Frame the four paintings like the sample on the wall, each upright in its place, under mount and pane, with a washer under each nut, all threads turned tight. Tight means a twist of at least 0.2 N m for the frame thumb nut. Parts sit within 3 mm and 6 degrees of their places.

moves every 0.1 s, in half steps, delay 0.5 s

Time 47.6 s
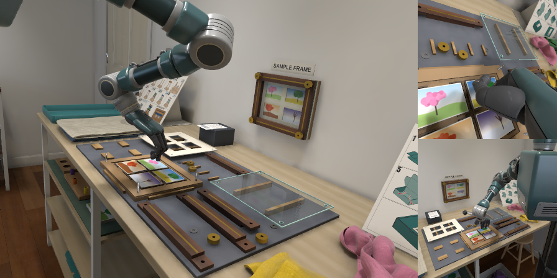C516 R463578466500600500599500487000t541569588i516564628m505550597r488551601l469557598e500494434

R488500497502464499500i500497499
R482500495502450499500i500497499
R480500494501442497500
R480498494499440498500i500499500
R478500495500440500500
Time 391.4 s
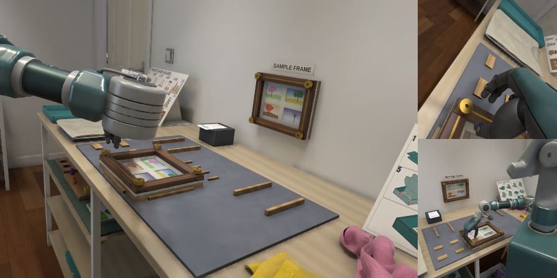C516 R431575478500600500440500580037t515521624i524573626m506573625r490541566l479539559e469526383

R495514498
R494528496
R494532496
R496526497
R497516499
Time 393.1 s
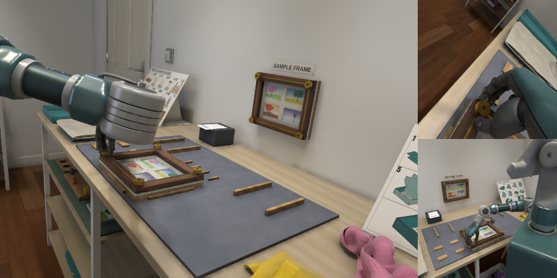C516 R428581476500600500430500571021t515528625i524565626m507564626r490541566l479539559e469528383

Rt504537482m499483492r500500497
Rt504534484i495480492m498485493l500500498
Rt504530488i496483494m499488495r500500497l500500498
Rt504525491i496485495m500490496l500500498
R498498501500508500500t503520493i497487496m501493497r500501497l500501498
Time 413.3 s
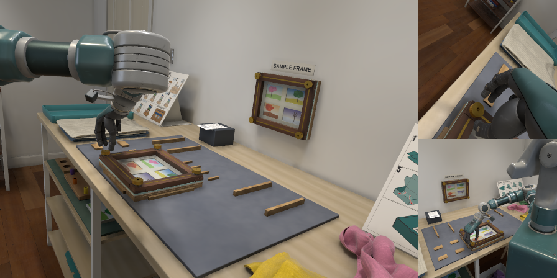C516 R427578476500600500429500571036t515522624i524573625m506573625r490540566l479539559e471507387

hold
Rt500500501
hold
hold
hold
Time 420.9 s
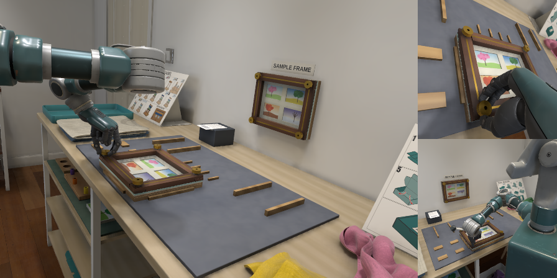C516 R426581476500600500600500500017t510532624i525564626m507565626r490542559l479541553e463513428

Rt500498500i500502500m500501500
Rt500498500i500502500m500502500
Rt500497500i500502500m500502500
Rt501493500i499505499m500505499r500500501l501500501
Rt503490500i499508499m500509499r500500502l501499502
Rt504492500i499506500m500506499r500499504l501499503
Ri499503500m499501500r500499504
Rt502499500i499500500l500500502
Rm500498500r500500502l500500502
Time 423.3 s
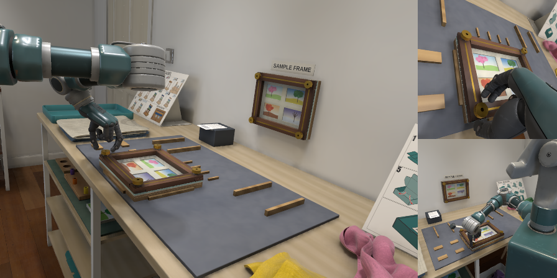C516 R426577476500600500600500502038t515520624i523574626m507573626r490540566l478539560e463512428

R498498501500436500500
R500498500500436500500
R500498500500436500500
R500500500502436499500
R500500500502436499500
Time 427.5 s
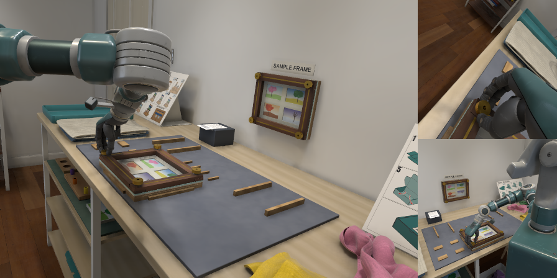C516 R427582476500600500430500571015t515532623i522564625m506561624r490540561l479539555e471506389

R496500495500538500500t503523492i498488496m499493497r499501499l500501499
R496500497500538500500t504521493i498489497
R496500497500538500500t506518494i498490497m499493497r499501499l500501499
R496500497500538500500t508521492i498490496m500491496r500501499l500501499
R497500499500538500500t509523492i498489496m500490496r500502499
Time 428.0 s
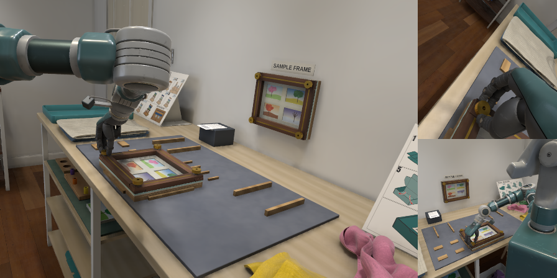C516 R427581476500600499436501577015t514531624i524563625m507560624r491541557l479540552e471506388

R497500499500538500500t511526490i498488495m500487494
R496498497500538500500t513529488i497486495m499485493
R495498498500538500500
R495498498500538500500t514528488i496484494m499487494
R495498498500530500500t516527489m500489495
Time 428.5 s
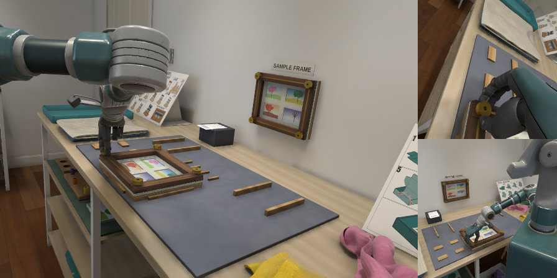C516 R427582476500600500465500593015t509532623i524562625m506563625r490542556l478542551e471506385

Rt517525490i496485495
Rt519524491i496486495m500490496
Rt518522492m499493497
Rt516519492m499496498
Rt515517494i498487496m499497499
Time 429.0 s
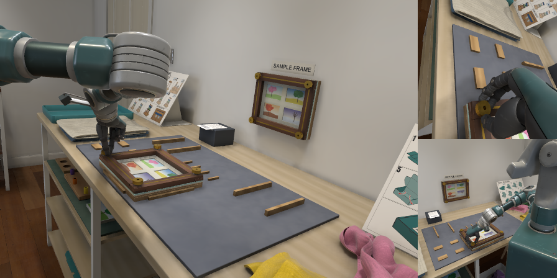C516 R427582476500600500496500600012t507534622i525563625m506560624r490543556l478542551e471508385

Rt515516494i498486495m500498499
R496498500500500500500
hold
Rm500499500
Rm500498499
Rt512515495i498488496
Rt505507499i499494499m500499500
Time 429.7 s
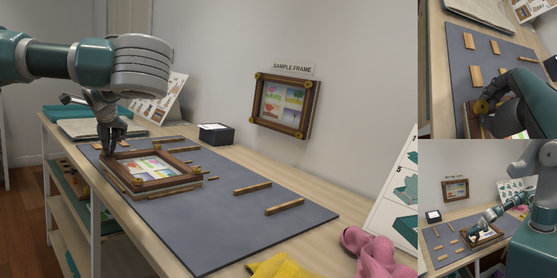C516 R428582476500600500500500600012t511534623i524564625m505558623r490543556l478542551e471509385

Rt500499500i500501500m500501500
Ri500501500m500502501
R493500499t501499500i500502500m500503501
Rt502498500i500502500m500504501
Rt502497500i500504500m500505500
Rt504489500i500509500m500514501r500498504l500499504
Rt504488500i500506500m500512502r500499503l500499503
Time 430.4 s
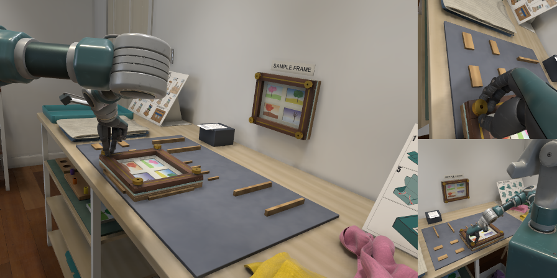C516 R429581476501600500500500600012t511533624i524564626m506555622r490543556l478542551e471509385

Rt503492501r500498506l501498505
Rt501498501m500503501r500499504l500499502
Rr500500504l500500502
Rt500502500r500500502l500500502
Rt500501500r500500502
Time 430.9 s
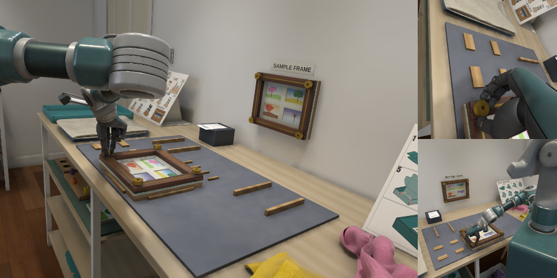C516 R428581476500600500500500600025t512527624i524570626m506564623r490543557l478541551e471509385

Rr500500502
Rr500500502l501500502
R497498499r500499501
R495486498m501501500r500499501
R489468496
R490464498500486500500l500499501
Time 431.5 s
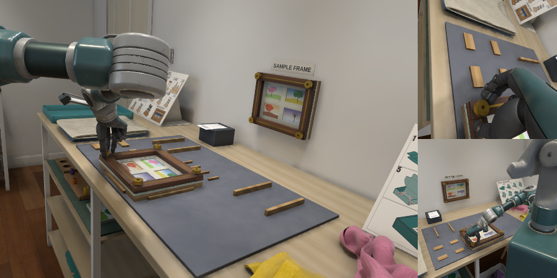C516 R428582476500600500500500600038t515520625i524573626m506573625r490541564l478540557e471509385

R494472501498466501500
R499484503497450499500
R499492503500440500500
R498498505502434499500
R498498505502434499500
R497498504500440500500e502494519
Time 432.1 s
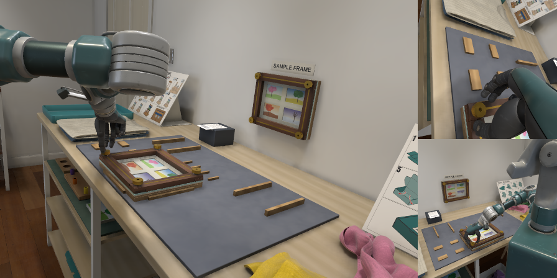C516 R427577476500600500497500600038t515520625i524573626m507573625r490540566l479539559e471507384

R498498501500452500500
R496498502500470500500
R496500500500486500500
hold
hold
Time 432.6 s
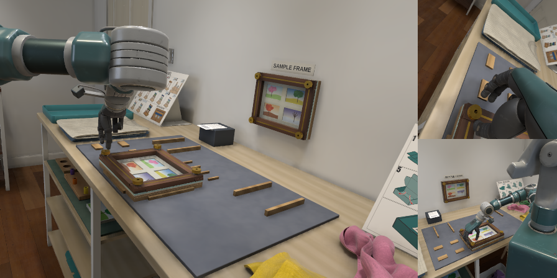C516 R427575477501600500448501585038t515520625i524573626m507573625r490540566l479539560e470506385

R497514495t500501500i500499500m500499500
R496528491
R497534493
R496526497
R497516499
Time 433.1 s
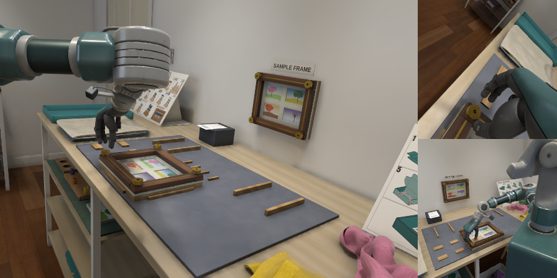C516 R427575477500600500429500571038t515520625i524573626m507573625r490540566l479539560e471505388

hold
hold
hold
Rt500506500i500494500m500495500
Rt500512500i500488500m500489500
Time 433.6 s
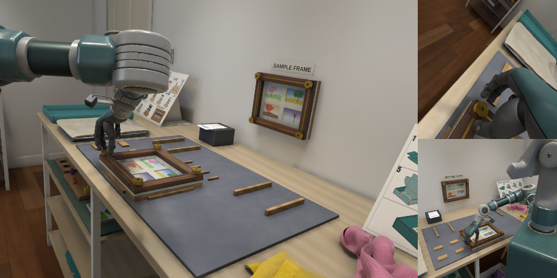C516 R427581476500600500429500571036t515521625i524572626m507573625r490540566l479539560e471507388

Rt500506500i500494500m500494500
Rt501512497i499494498m499495498r500500499l500501499
Rt502525490i498487495m499490495r500500497l501500497
Rt505539481i497480492m499483492l501500497
Ri497479492r500500497l501501497
Rt503529487i497483494m500489495r500500497l501501497
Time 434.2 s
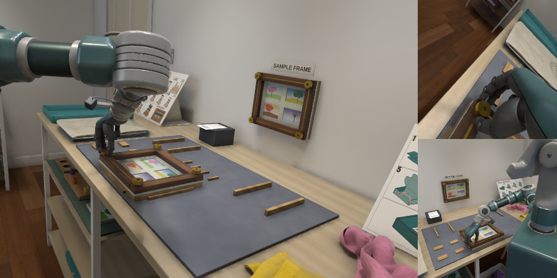C516 R427581476500600500429500571021t515529625i524565626m507565625r490540566l479539560e471507388

Rr500500497
Rt504531485i496482493m499488494r500500497l500500498
Rt505534484i496481493m499487494r500500497l500500498
R496498500500508500500l500500498
R496498500500522500500t504533484r500501498l500501498
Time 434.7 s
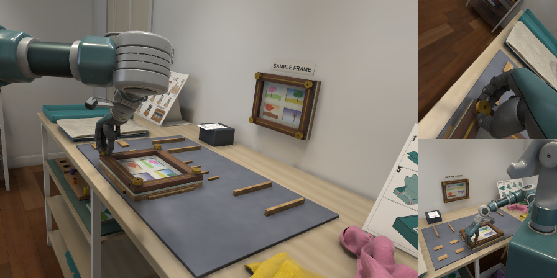C516 R427582476500600500429500571015t515533624i525564625m506562623r490540562l479540556e471508388

R497498499500534500500t505532485i497482493m500488495
R497498499500538500500e499494483
R497498499500538500500t507530486i497484494m499488495r499501499l500501499
R497498499500538500500t508529487
R497498499500538500500i497485495r500501499
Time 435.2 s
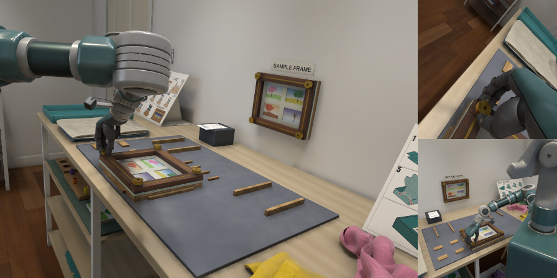C516 R427582476500600500432500573015t515532624i524564625m506562623r490540558l479540553e471507388

R497498499500538500500t510528488r500502499
R497498499500538500500t512528488i498486495
R496498500500538500500
R495498498500538500500t513526489m500491496
R495498498500538500500t514525490m500493496
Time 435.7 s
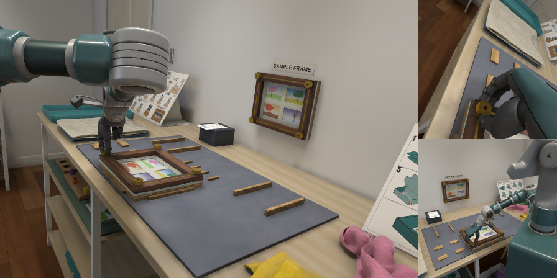C516 R427582476500600500459500591015t510533623i524563625m506563624r490541557l478542551e471507385

R495498498500530500500t515523491i496487495e500500509
R495498498499516498500m501494497
Rt518522491
R490498498t516523490i498485494
Rt515525489i498484494
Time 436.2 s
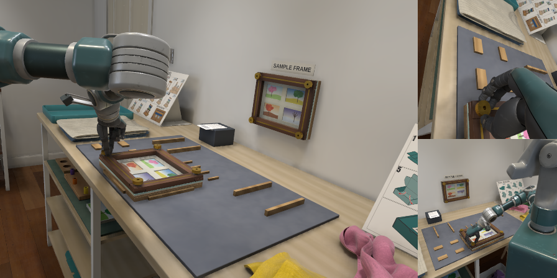C516 R427582476500600500490500599013t508534623i525563625m505560623r490543556l478542551e471508384

Rt515526488i498482493m499494497
Rt516527487
R486498498499508503500i497481493
R484498499499522503500m500497499
R482498500500532500500
R482498500500534500500t517526488m500500501
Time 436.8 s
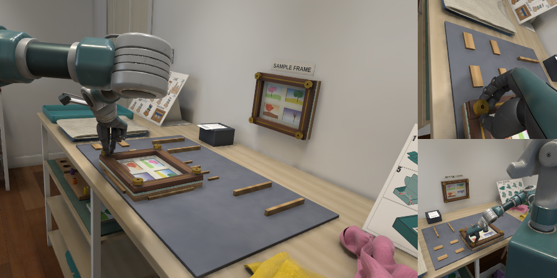C516 R428582476501600500500500600012t510534623i524564625m506558622r490543556l478542551e471508386

R482498500501536502500t518524489
R480498500499536503500t509525490i497483495m500494498
R480498500498536501500t509523492i497484496m500494499
R481498502498536501500t511521493i497485496m500495499e499498545
R482498500498536501500t513514496i498487496
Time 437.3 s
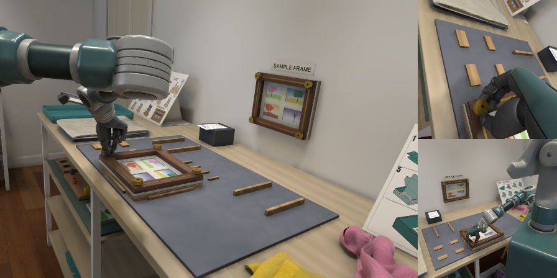C516 R428582476501600500514500599009t510536622i524564625m505555621r490543556l478542551e471509388

R482500500499536503500t513507499i498490497m501498499
R484502499499536503500t513501502i498493498m501500500
R485504501498536501500t513496503i498495498m501500500
R487506500498528501500t512493505i499496499m501500500
Rt513491505i499497499r500499501l500500501
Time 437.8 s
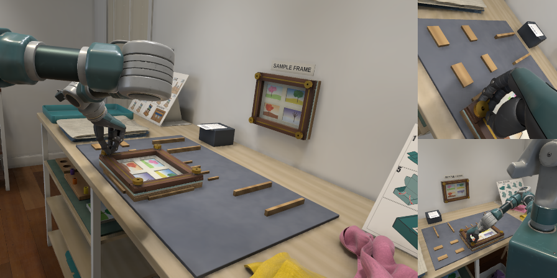C516 R428581476501600501545499589002t503542620i524562626m505556623r490543556l478542551e471510396

Rt513490505m500501500r500499503l501499502
Rt513489505i499498499r500499504l501499503
Rt513488505r500499504l501499503
Rr500499503l500499503
Rt513488506i500499500m500501501r500499502
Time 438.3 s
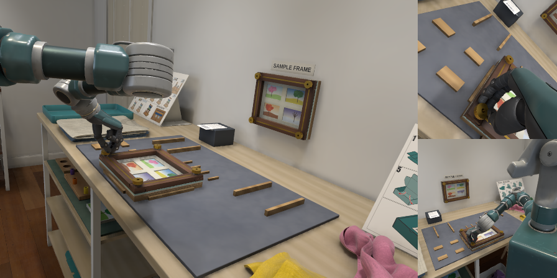C516 R427581477501600501570499571000t502547618i524561625m506559624r490543556l478542551e470512406

R496498500500500500500r500499502l500499502
hold
Rt512490505m500499500
Rr500500501
Rt510492504l501500501
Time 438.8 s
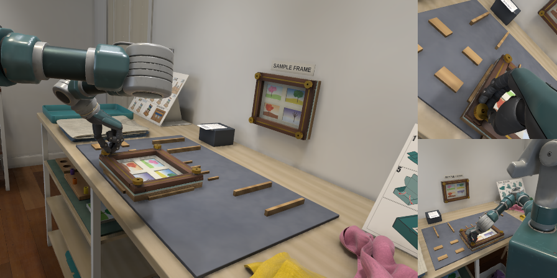C516 R428581477501600501571499570000t502546618i524561625m506560624r490541561l479540555e470512407

Rt509490504i500501500m500501500
Rt508484504i500507500m500507500r500500502l500500502
Rt509479504i500512500m500512500
Rt509478504i500511500m500511500r500500502l500500502
Rt511478503i500507500
R496510495t513481502
Rt508490501
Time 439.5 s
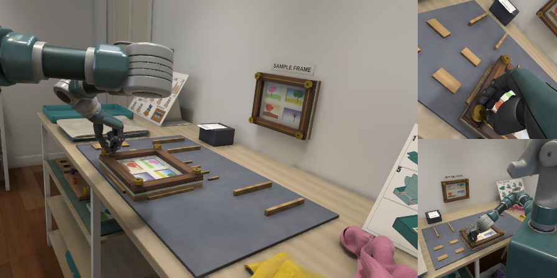C516 R428580477502600501571498570002t504543620i524560625m506560625r490540564l479539558e470511406

Rt501501500
Rt497505500
hold
hold
hold
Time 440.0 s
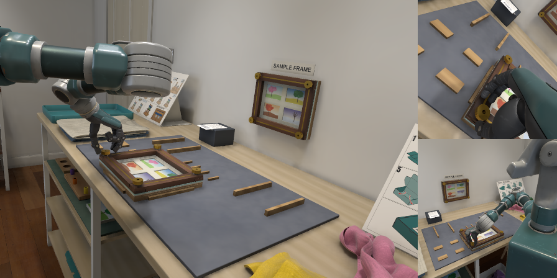C516 R427580477501600501571498571040t515518624i524573625m506573625r490540566l479539560e470512407

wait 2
R493492499498500501500
R488482497
R488474497
R493470499
R497478499
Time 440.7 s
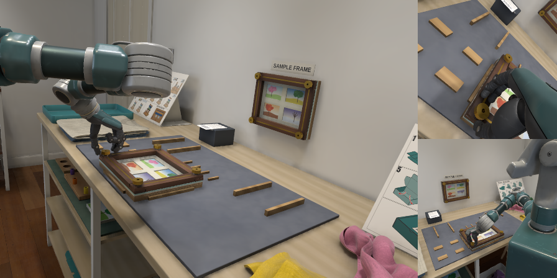C516 R427581477501600501571499570038t515520624i524573625m506573625r490540566l479539560e470512406

R497488499
hold
hold
hold
hold
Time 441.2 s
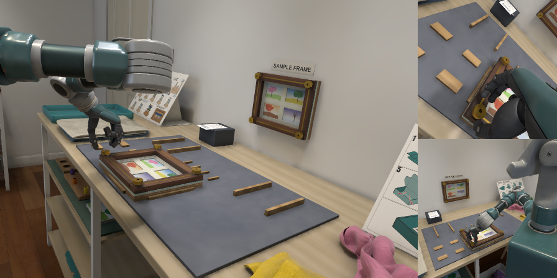C516 R426575476500600500571500570038t515520624i524573625m506573625r490540566l479539560e470510407

R499500498500486500500
R500500500500472500500t500505500i500498500m500497500r500500499l500500499
R502498499500458500500t500501500i500499500m500499500r499500500l501500500
R500498500500448500500t500505499i500497499m500497499r500500499l500500499
R500498500500444500500t500499500i500501500m500501500r500500501l501500500e503494432
R502500499500442500500i500501500l500500501
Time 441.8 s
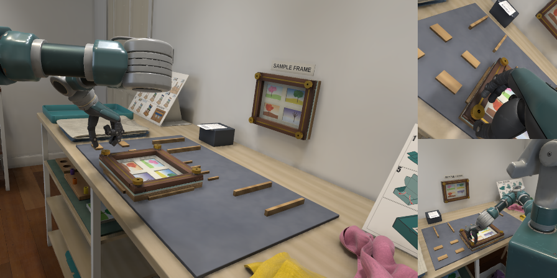C516 R426575476500600500571500571038t515520624i524573625m506573625r490540566l479539560e470509406

R502498499500442500500l500500501
R501500497500442500500
R499500498500442500500
R500500500500444500500e498490472
R501496502502454499500
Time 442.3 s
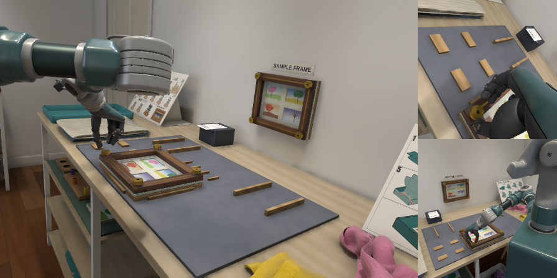C516 R427575476500600500536500593033t515523624i524572625m506571625r490540566l479539559e471509394

R500498500502466499500
R497500499500480500500
hold
hold
hold
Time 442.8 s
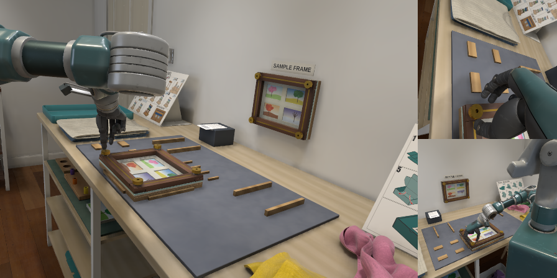C516 R427575476500600500486500599035t515522624i524572625m506572625r490540566l479539560e470508383

hold
hold
R496502497
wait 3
R493512499
R490526498
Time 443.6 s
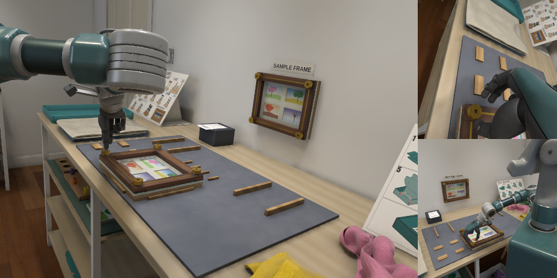C516 R427575476500600500475500597035t515522624i524572625m506572625r490540566l479539560e470507382

R492532497
R496528500
R497516499
R497506499
hold
hold
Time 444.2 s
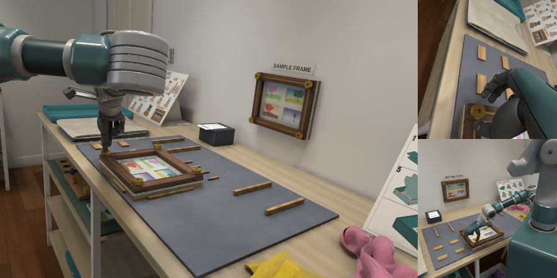C516 R427578476500600500475500597035t515522624i524572625m506572625r490540566l479539560e470508383

hold
hold
hold
R498498501
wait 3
Rt500505500i500496500m500495500
Rt500511500i500490500m500489500
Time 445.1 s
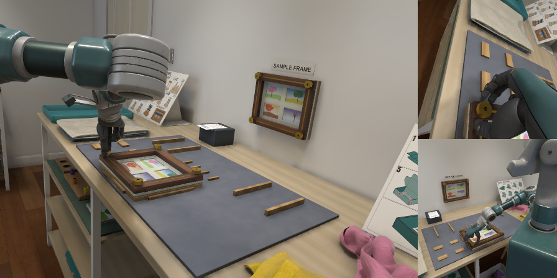C516 R427582476500600500475500597035t515522624i524572625m506572625r490540566l479539560e471509384

Ri500489500m500489500
Rt500505499i500499500m500498499r500500499l500500499
Rt502518494i499495498m500494496r500500497l500500498
Rt504533485i498487494m499486492l501500497
Rt505540479i497482493m499481491r500500497
Rr500500497l501501497
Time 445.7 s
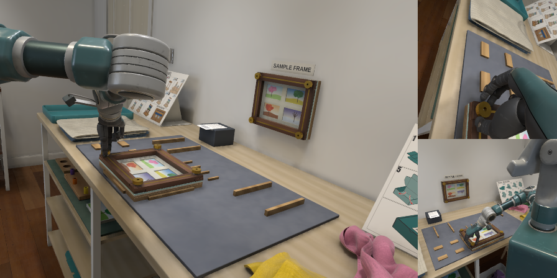C516 R427581476500600500475500597022t515528624i524566625m506565625r490540566l479539560e471509384

Rt505539480i497481493m499480491r500500497
Rr500500497l501500498
Rr500500497l500500498
Rt504537481i498482493m502485493l500500498
Rt503535483i498483494m502487494r500501497l500500498
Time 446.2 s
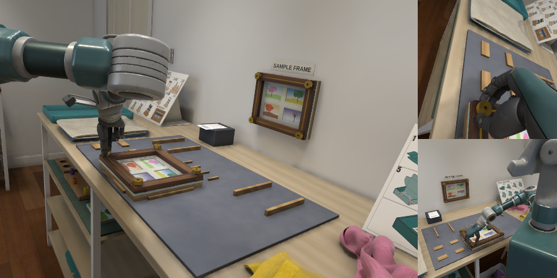C516 R427582476500600500475500597016t516532623i523563624m506563624r490540563l479539557e471509384

R495498503500506500500t502532485i498485494m502488494l500501498
R494498501500520500500t501531486i497486495m501488495
R494498501500532500500t501529487i497487495m501489495r499501499l500501499
R494498501500536500500t502528488i497488496m500489495l500501499
R495498503502536499500t503527489r500501499
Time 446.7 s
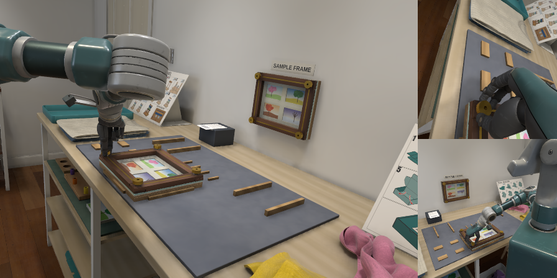C516 R427582476500600500475500597014t516532624i524563624m504561624r490540559l479540553e471509384

R495498503502536499500t505526489i497489496r500502499e502502514
R497498504500530500500
R497498504500516500500
Rt510527490
Rt511529488m500487494
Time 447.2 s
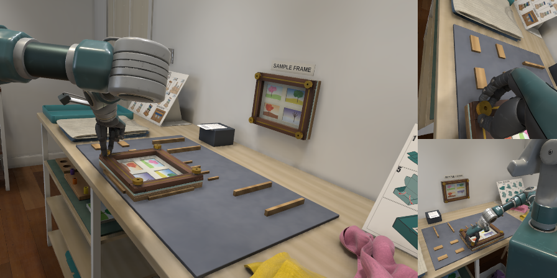C516 R427582476500600499496501600015t512532623i524562624m505562624r490542557l478541551e471510385

hold
hold
Rt511529488i501509499
Ri500509499
Ri500509499
Ri500505499
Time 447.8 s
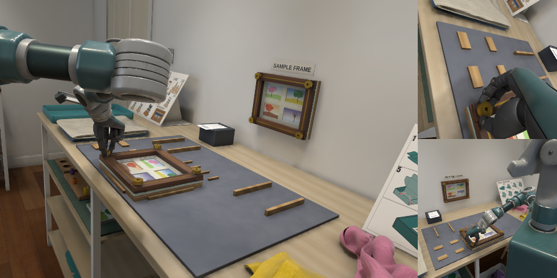C516 R426582476500600500512500599015t510532623i524561624m505563624r490543556l478542551e471511388

Rt507527488i500499500m500487494
Ri500497501
hold
hold
hold
Rt507505498i497500502m500505500
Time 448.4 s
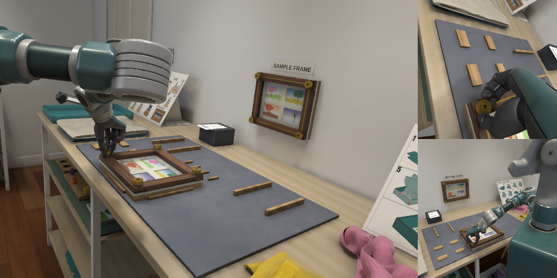C516 R427582475500600499513501599018t513534623i524571622m506562624r490543556l478542551e471511387

Rt516480500m501510499
Rt516479499m501509498
Rt515483498i499500500m501508499
Rt508492500m499500502
Rt501502502m498497503
Rt497505502m498496502
hold
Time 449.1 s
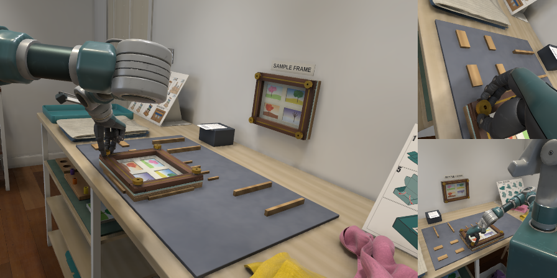C516 R427582476500600500512500599024t518529623i522569625m506567624r490543556l478542551e471511388

Rt498503500m499499500
hold
hold
Rt493515501i501491501m499491502
Rt494528497i500482494m500483492
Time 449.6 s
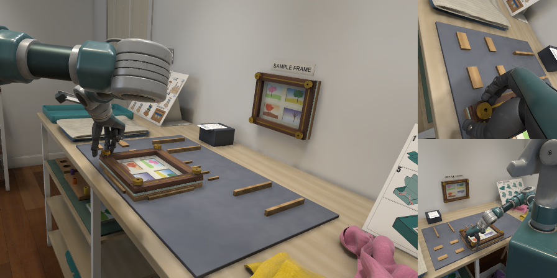C516 R426581476500600500512500599039t531515624i521568625m505570625r490543556l478542551e471511388

Rt496531494i500482494m501483492
Rt501531490i499482493m501483491
Rt499537484i498483493m501484491
Rt498536483
Rt497533483
Rt496520488
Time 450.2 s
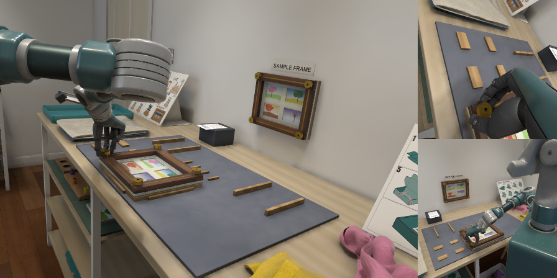C516 R426581476500600500512500599015t524531624i522562626m503561625r490543556l478542551e471511388

hold
hold
hold
Rt496489504i500504501m500509499
Rt496472506i500508502
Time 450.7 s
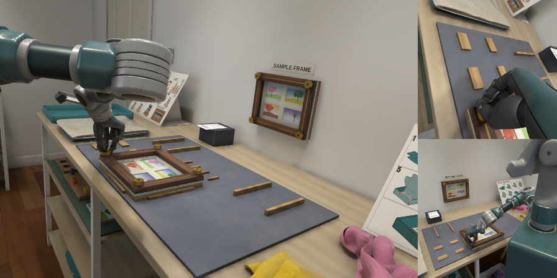C516 R426582477500600500512500599000t528551619i521557623m501557622r490543556l478542551e471511388

Rt496471506i500508502m501509499
Rt495465505i500506501m499510499
Rt494466500m498506500
Rt498485500m500501503
Rt501502500m502496503
Rt502512500m503496503
Rt502510500m502498502
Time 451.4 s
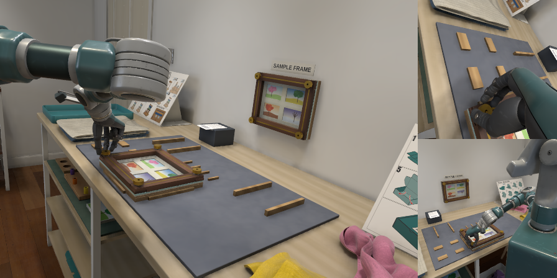C516 R426581476500600500512500599023t526528624i521565625m502566620r490543556l478542551e471511388

Rt501506500
Rm501500501
hold
Rt494504500
hold
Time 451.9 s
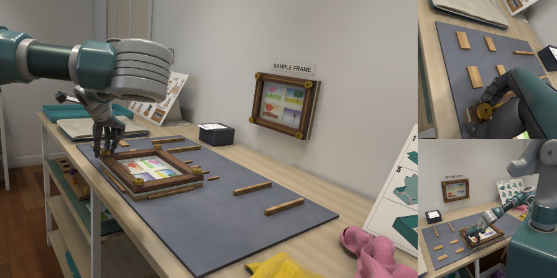C516 R426581476500600500512500599036t524516625i521567625m503567624r490543556l478542551e471511388

hold
hold
hold
hold
hold
hold
